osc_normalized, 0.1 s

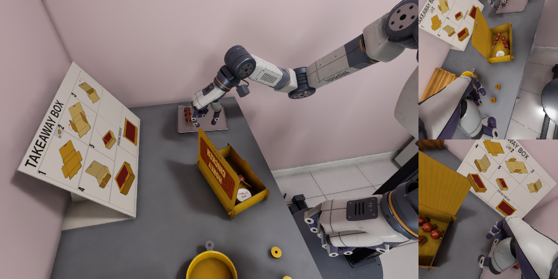R 553 -332 106, -2 1 -100, 100 -3 -2, 23, tips 15 20 124, 15 73 125, 7 43 74, -10 40 67, -21 39 60. L 401 119 192, -24 19 -95, -74 60 31, 32, tips 15 -15 108, 15 -79 109, 6 -44 74, -10 -40 66, -21 -39 59. Base. Camera 672 202 593, -17 -67 -72, -97 23 1

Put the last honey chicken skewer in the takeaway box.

[0.031, -0.140, 0.002, -0.003, 0.002, -0.009, 0.51, 0.000, 0.000, 0.000, 0.000, 0.000, 0.000, 0.000, 0.000, 0.000, 0.000, 0.000, 0.000, 0.000, 0.000, 0.000, 0.000, 0.000, 0.000, 0.000, 0.000, 0.000, 0.33, 0.000, 0.000, 0.000, 0.000, 0.000, 0.000, 0.000, 0.000, 0.000, 0.000, 0.000, 0.000, 0.000, 0.000, 0.000, 0.000, 0.000, 0.000]
